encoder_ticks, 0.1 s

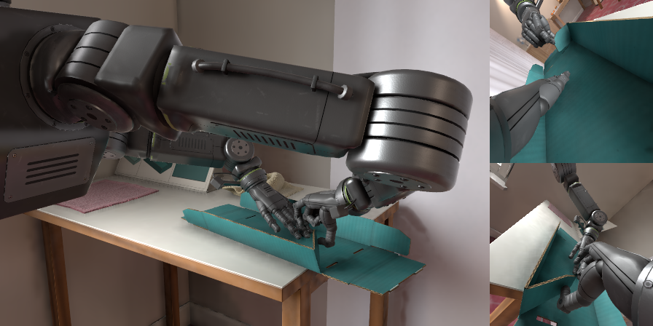R joints 49 79 -73 102 -39 40 96, 447 -278 785, 13 32 -94, 36 87 34, 29, tips 13 11 90, 13 68 91, 5 37 62, -8 34 55, -18 33 50. L joints 66 -6 -79 42 99 -57 -70, 543 -146 727, 8 -6 -100, 21 98 -4, 25, tips 46 -87 62, 22 -121 81, 4 -129 85, -15 -121 82, -33 -103 72. Torso joints 619. Base. Camera -263 -597 1082, 82 53 -20, 54 -84 -1
2608,2943,1219,3204,1599,2508,3143,29,13,11,90,13,68,91,5,37,62,-8,34,55,-18,33,50,2797,1981,1146,2521,3175,1402,1257,25,46,-87,62,22,-121,81,4,-129,85,-15,-121,82,-33,-103,72,619,0,0,2048

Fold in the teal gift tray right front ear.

2604,2960,1227,3182,1619,2525,3125,28,12,11,90,13,68,92,5,37,61,-8,34,55,-18,33,50,2802,1968,1132,2503,3164,1392,1261,11,46,-87,62,22,-120,81,10,-106,103,-15,-121,82,-33,-103,71,618,0,0,2048
